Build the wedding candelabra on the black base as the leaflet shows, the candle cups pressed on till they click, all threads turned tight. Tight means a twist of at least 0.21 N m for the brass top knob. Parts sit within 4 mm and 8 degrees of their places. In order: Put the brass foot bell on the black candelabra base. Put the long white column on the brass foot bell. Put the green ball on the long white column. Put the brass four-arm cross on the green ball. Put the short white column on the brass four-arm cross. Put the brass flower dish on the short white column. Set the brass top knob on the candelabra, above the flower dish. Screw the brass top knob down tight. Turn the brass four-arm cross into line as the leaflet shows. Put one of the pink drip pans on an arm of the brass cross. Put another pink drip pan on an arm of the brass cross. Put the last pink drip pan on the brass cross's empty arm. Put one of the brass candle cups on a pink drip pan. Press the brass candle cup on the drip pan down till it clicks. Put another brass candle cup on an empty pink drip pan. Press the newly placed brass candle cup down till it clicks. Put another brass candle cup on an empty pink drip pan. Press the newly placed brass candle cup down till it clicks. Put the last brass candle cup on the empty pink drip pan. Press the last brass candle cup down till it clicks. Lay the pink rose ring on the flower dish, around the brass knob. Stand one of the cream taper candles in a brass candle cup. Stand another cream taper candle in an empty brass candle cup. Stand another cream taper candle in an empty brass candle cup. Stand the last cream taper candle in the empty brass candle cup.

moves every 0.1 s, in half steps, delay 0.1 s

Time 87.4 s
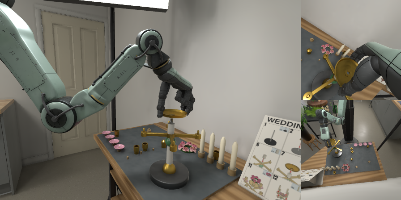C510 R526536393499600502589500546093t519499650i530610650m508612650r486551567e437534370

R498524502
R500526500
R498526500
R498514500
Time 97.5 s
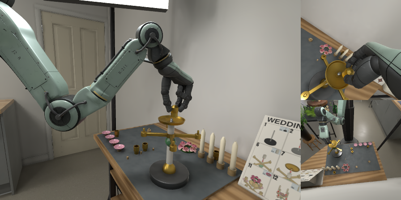C510 R527531391501600500589499546022t520534649i531574650m508575650r486551567e440533370

R490516517
R495520507500500498500
R500522500
hold
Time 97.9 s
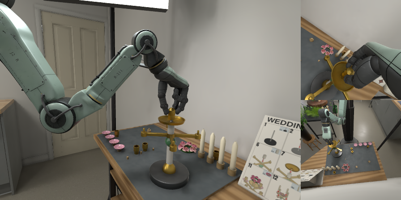C510 R525535394503600499589497546022t520534649i531574650m508575650r486551567e435535371

R500504500
hold
hold
R500500498501504504500t500506499i500497499m500496499
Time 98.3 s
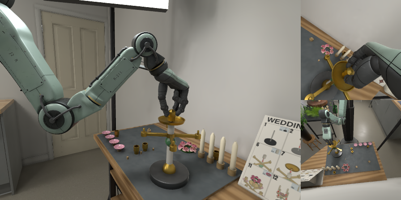C510 R525536394503600499589497546021t519534648i531574650m508575650r486551567e434536371

R500500498501512506500t501500500i500499500m500499500
R498500498501540504500t501500500i500499500m500499500
R498502498500572502500t500501500
R498502500500586500500
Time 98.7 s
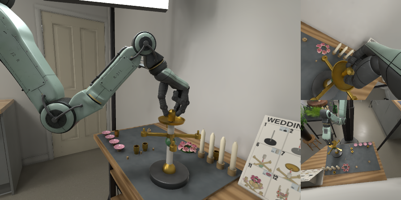C510 R525536394500600500597500526024t520533649i531575651m508576651r486551567e434536372

R498500500500588500500
R498500500498588500500
R498502500498590500500m500497499
R498500500498580500500
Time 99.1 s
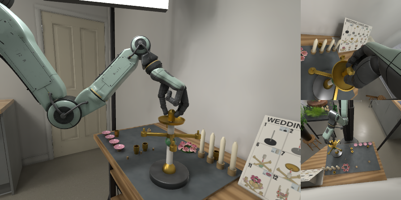C510 R525536394500600500592500460024t519533649i531575651m508577651r486551567e433535381

R498500500498546500500i499497499m500497498
Rm500496498
Rt501502499
Ri499497499
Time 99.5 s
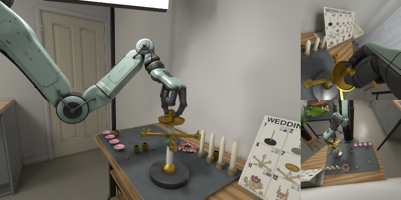C510 R526536394500600500576500435023t519533649i531575650m508576650r486551567e437533386

hold
Rt500501500m499497499
Rt500497500i498501499m499501499
R496498501500496500500t500495500i498503499m499503499
R496498501500470502500t500495499i499504499m500504499
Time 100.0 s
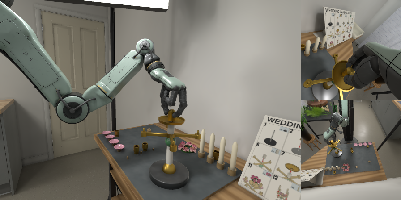C510 R526536394500600500576500435024t520532648i530576650m507576650r486551567e437533386

R498500500500434502500t500498500m500504500
R500500498502414500500t500501500i500501499
R500498498502412498500i501501501m501501501
R500498500502412498500i501500501
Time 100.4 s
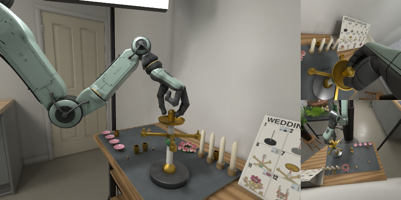C510 R525536394499600499596501472033t520529648i529580649m507581649r486551567e433535380

R500500500502414500500i501501501m500501500r500499502
R502498500502414500500i500501500m500501500r500498506
R502498500502410500500i500501500r500499506
R500500500502408500500i500498500m500499500r500498510
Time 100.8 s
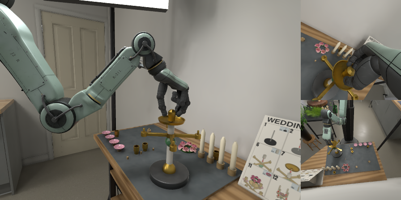C510 R525536394500600499593501536033t520530648i530581650m508582650r487550570e435535372

R500498500502408500500t500503501i500495500m500495500
R500498500502408500500t500504501i500495500
R502498500502436500500t500504500m500495500
R502498498502478502500t500501500m500499500
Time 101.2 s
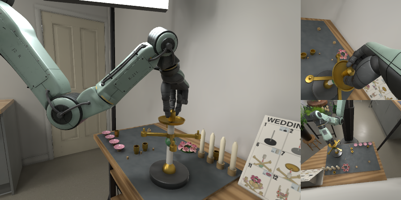C510 R525536394501600499548500588027t520532649i530577650m508578650r487548579e445529366

R500498500500526502500t500504499i500498499m500498499r500500499
R498498500500568500500t500508498i500496499m500497498r500500496
R498498500500590498500t500510497i499495498m500496498
R498500500500594500500t501509498r500500496
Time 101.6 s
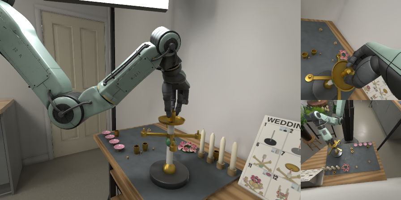C510 R525536394500600500560500580023t519534649i531576650m508577650r487548578e443531367

R500500502500592500500i499494499m500494498r500500497
R500498500498588498500r500500497
R500498500498586498500t502508498r500501497
R498500500498588500500t502509498r500501497
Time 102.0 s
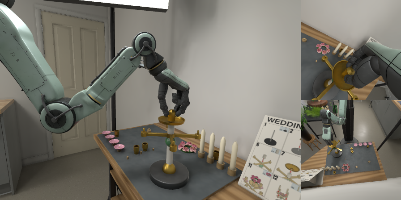C510 R525536394500600500597500523022t519535648i531575650m508577650r487548574e434536373

R498500500498590500500
R500500500498592500500r500501497
R498500500498588500500t501507499i499496499m500496499
R498498500498554500500t500503500i500498500m500498500r500500499
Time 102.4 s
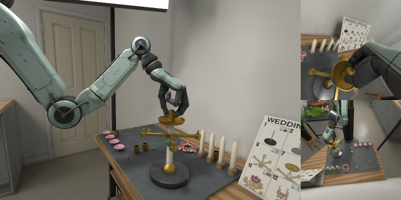C510 R525536394500600501590500456022t520535648i531575650m508577650r487549570e434535382

R498498500498512502500t499500500i500501500m500501500r500499502
R498500498500464502500t500499500
R498500498500426500500m500501499
R498500498500410500500t500499500i500501500
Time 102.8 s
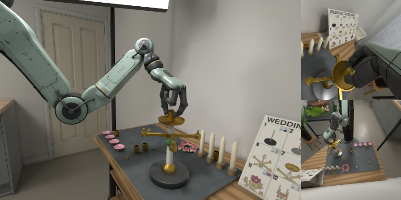C510 R525536394499600500584501446025t520534649i531577651m508578650r487549571e435534384

R500500500500410500500t500497500i500502500m500503500
R500500502502412498500i500502499m500503500
R500500500502414500500
R500498500502412500500i500503500r500500503
